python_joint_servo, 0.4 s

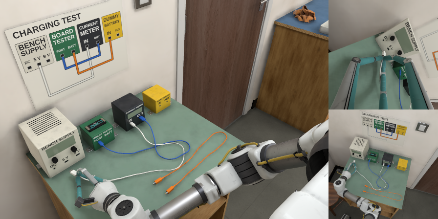R joints 38 9 -89 83 -36 -73 156, 635 136 840, 94 7 -33, 23 -85 47, 2, tips 0 -8 200, 5 3 199, -7 4 200. Torso joints 388. Camera 13 280 1593, 60 -49 -64, -64 -77 -1
arm.servo_j([0.665, 0.151, -1.549, 1.455, -0.623, -1.268, 2.728])
arm.gripper.move(0.002)
arm.move_thumb(0.000, -0.008, 0.200)
arm.move_index(0.005, 0.003, 0.199)
arm.move_middle(-0.007, 0.004, 0.200)
torso.move(0.388)

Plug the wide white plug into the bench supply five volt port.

arm.servo_j([0.665, 0.144, -1.547, 1.442, -0.622, -1.266, 2.729])
arm.gripper.move(0.000)
arm.move_thumb(0.000, -0.007, 0.199)
arm.move_index(0.004, 0.003, 0.199)
arm.move_middle(-0.005, 0.003, 0.200)
